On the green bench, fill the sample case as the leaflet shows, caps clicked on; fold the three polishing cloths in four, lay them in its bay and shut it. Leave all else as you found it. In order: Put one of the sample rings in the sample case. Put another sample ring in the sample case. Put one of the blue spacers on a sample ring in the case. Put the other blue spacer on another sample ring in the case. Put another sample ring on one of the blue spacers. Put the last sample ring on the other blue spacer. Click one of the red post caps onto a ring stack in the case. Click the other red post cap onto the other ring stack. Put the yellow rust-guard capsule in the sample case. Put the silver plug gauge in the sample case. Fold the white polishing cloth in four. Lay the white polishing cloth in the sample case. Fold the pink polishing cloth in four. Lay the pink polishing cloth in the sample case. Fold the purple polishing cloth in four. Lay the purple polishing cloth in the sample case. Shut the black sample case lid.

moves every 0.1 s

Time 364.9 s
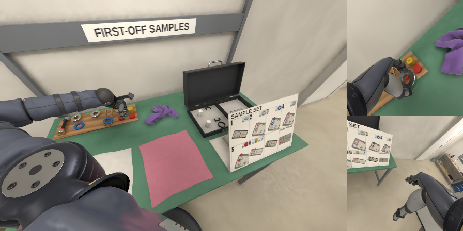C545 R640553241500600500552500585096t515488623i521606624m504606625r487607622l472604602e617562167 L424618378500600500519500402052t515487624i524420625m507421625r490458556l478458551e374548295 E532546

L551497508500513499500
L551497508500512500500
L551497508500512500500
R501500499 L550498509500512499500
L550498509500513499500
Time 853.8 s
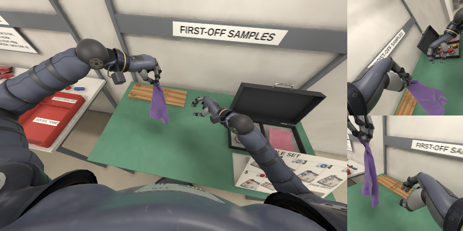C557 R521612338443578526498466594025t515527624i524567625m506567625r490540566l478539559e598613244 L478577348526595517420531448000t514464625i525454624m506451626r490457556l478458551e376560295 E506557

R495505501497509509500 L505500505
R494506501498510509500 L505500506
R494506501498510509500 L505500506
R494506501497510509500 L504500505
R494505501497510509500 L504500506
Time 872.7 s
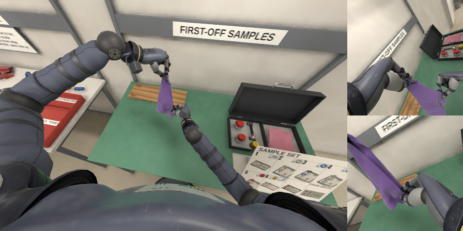C557 R494629349427547550557500582000t515540625i526550625m506546624r490540562l479540555e566625244 L487577358526595517420531448000t515464625i525454624m506452625r490457556l478458551e385562305 E506557

Rr500500497l500500498
Rl500500498
Rr500501497l500500498
Rl500501498
Rr500501498
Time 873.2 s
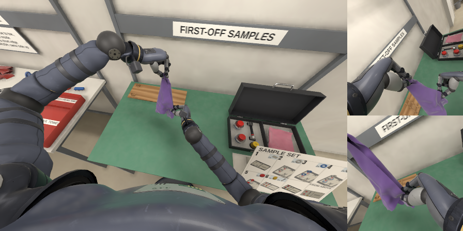C557 R494629349427547550557500582000t515540625i525550626m506546624r490541558l479540552e566625244 L487577358526595517420531448000t515464625i525454624m506452625r490457556l478458551e385562305 E506557

hold
Rr500501499l500501499
hold
Rr499501499l500501499
Rr499501499
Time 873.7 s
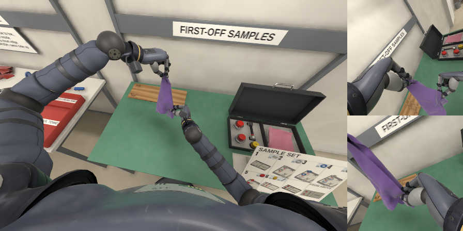C557 R494629349427547550557500582000t515540625i525550626m506546624r490542556l478542551e566625244 L487577358526595517420531448000t515464625i525454624m506452625r490457556l478458551e385562305 E506557

hold
Rr500501499
hold
hold
hold
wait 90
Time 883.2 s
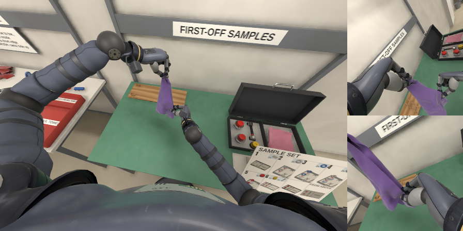C557 R494629349427547550557500582000t516540625i525550626m506546624r490543556l478542551e566625244 L487577358526595517420531448000t515464625i525454624m506452625r490457556l478458551e385562305 E506557

R504500499501499499500 L498501500
R508499499502497497500 L495503500
R511499498503495495500 L492505500500501499500
R513499497504494494500 L491506500
R515499497504494493500 L489507500501501499500
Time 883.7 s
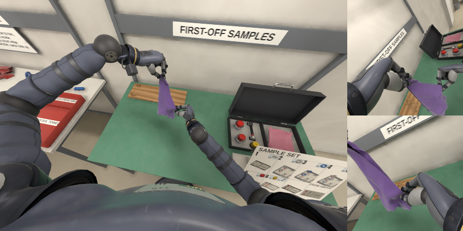C557 R499629348428550547550491586000t516540625i525550626m506546624r490543556l478542551e573624245 L483580358527595517420532449000t515464625i525454624m506452625r490457556l478458551e383562302 E506557

R515497497505493492500 L488507500501501499500
R514496497505492492500 L488509500501501499500
R513497498505493492500 L488509500501501498500
R512496498506493492500 L489509500501502498500
R511495498506492492500 L489510500
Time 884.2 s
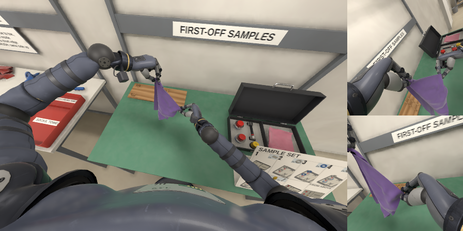C557 R507627347430557543536476590000t516540625i525550626m506546624r490543556l478542551e587618247 L477585358530594518420535452000t515464625i525454624m506452625r490457556l478458551e378564296 E506557

R510495498505492492500 L489511500500501499500
R510495498505493491500 L490510500500502498500
R508494498505493491500e523484510 L490511500501502498500
R507493499505492492500 L490511500
R506493499505492492500 L491512499501501499500
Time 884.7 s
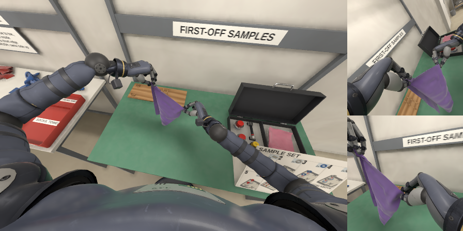C557 R511624346434564539518463591000t516540625i525550626m506546624r490543556l478542551e599610252 L471591358533593519420538454000t515464625i525454624m506452625r490457556l478458551e374565291 E506557

R506493498505492492500 L492512499501502498500
R505492498505493492500 L493513498501502498500
R504491499505493492500 L494513498501502498500
R504491500505492492500 L496514498501502498500
R503491499505492492500 L498514498501502498500
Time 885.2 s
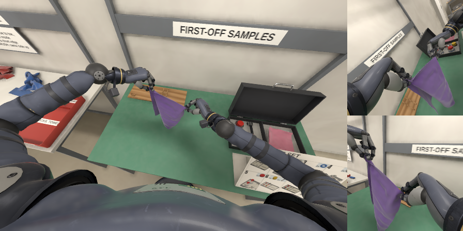C557 R514620345439570537499452588000t516540625i525551626m506546624r490543556l478542551e607602257 L469598357537591519420542458000t515464625i525454624m506452625r490457556l478458551e372568286 E506557

R503490499505493492500 L499515498501502498500
R502489499505493492500 L500515497502502498500e499504496
R501488500505492492500 L501515497502502497500e500505497
R501488500506492492500 L502514497501503497500
R501488499506492492500 L504513497501503497500
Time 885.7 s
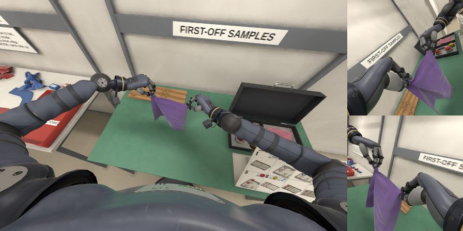C557 R515614345445575536479445581000t516540625i525551626m506545624r490543556l478542551e614592263 L469605356543588520420547463000t515464625i526454624m506452625r490457556l478458551e372571284 E506557

R500488499505492492500 L505513496501502497500
R500487500505493492500 L505513496501502498500
R500487500505493492500 L506513496501502498500
R499487500505492492500 L507513496501502497500
R499486500505493491500 L508512497501502497500
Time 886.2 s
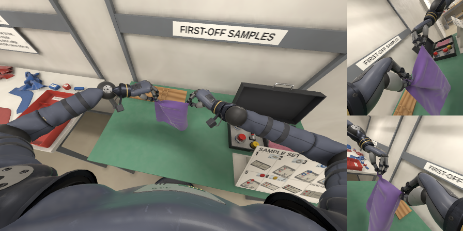C557 R515607345452579537459443571000t516540625i525551626m506545624r490543556l478542551e618581270 L473613354548586520421551467000t515464625i526454624m506452625r490457556l478458551e374577283 E506557

R497481500502496491500 L508512497501502498500
R494475501500499491500 L508511496501502498500
R490470502499502491500e495472527 L508510496501502498500
R487468502498503491500e491473529 L509510497501502498500
R486467502498503492500e487475529 L509511497501501498500
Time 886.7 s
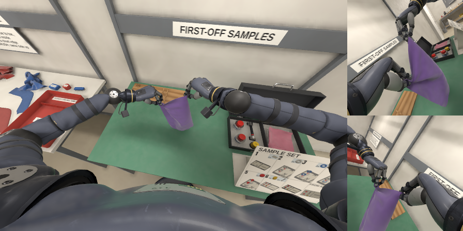C557 R511593346466587536451450572000t516540625i525551626m506545624r490543556l478542551e616568282 L478619352551584519422555471000t515464625i526454624m506452625r490457556l478458551e378583283 E506557

R486468502498502493500 L510510496501501498500
R487471502498502494500 L509509496
R489475501498502495500 L508507497500501499500
R492481501499502496500 L506505498500501499500t504467485
R495486501 L504504499500501499500
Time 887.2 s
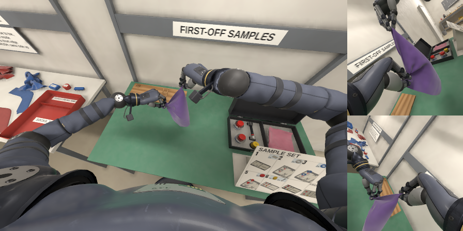C557 R506581346475590535449457575000t516540625i525551626m506545624r490543556l478542551e609557293 L482622351554582519423557472000t515464625i526454624m506452625r490457556l478458551e381588283 E506557

R497492500500500499500
hold
hold
R501499500
hold
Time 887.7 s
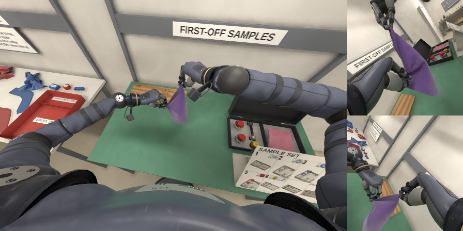C557 R505579347476591535449458575000t516540625i525551626m506545624r490543556l478542551e608556295 L482622351554582519423558473000t515465625i525454624m506452625r490457556l478458551e381589283 E506557

hold
hold
hold
hold
hold
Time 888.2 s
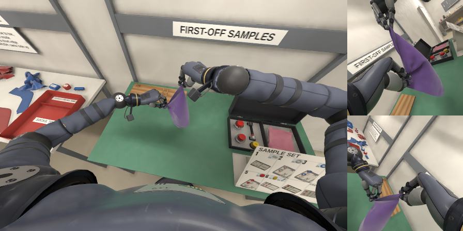C557 R505579347476591535449458575000t516540625i525551626m506545624r490543556l478542551e608556295 L482622351554582519423558473000t515465625i525454624m506452625r490457556l478458551e381589282 E506557

hold
hold
hold
hold
hold
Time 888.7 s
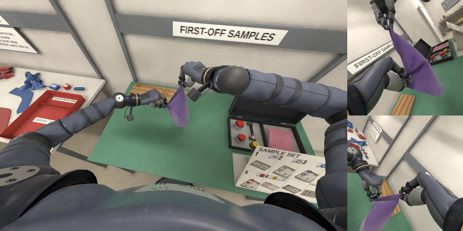C557 R505579347476591535449458575000t516540625i525551626m506545624r490543556l478542551e608556295 L482622351554582519423558473000t515465625i525454624m506452625r490457556l478458551e381589282 E506557

hold
hold
hold
hold
hold
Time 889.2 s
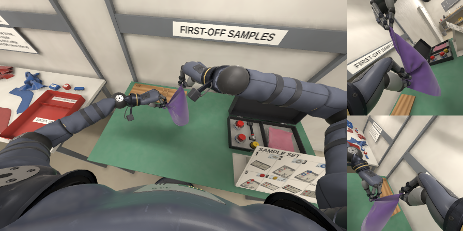C557 R505579347476591535449458575000t516540625i525551626m506545624r490543556l478542551e608556295 L482622351554582519423558473000t515465625i525454624m506452625r490457556l478458551e381589282 E506557

hold
hold
hold
hold
hold
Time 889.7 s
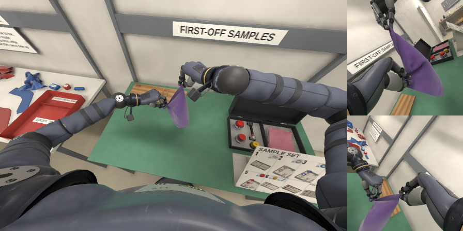C557 R505579347476591535449458575000t516540625i525551626m506545624r490543556l478542551e608556295 L482622351554582519423558473000t515465625i525454624m506452625r490457556l478458551e381589282 E506557

hold
hold
hold
hold
hold
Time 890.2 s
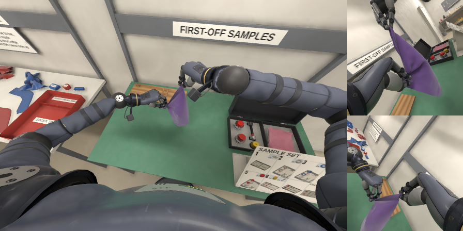C557 R505579347476591535449458575000t516540625i525551626m506545624r490543556l478542551e608556295 L482622351554582519423558473000t515465625i525454624m506452625r490457556l478458551e381589282 E506557

hold
hold
hold
hold
hold
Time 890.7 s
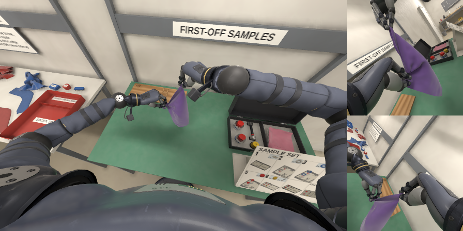C557 R505579347476591535449458575000t516540625i525551626m506545624r490543556l478542551e608556295 L482622351554582519423558473000t515465625i525454624m506452625r490457556l478458551e381589282 E506557

hold
hold
hold
hold
hold
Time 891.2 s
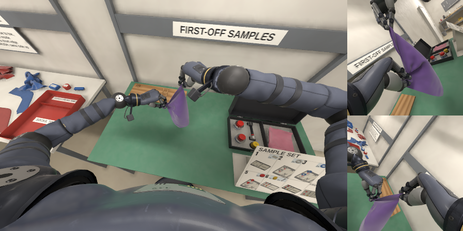C557 R505579347476591535449458575000t516540625i525551626m506545624r490543556l478542551e608556295 L482622351554582519423558473000t515465625i525454624m506452625r490457556l478458551e381589282 E506557

hold
hold
hold
hold
hold
hold
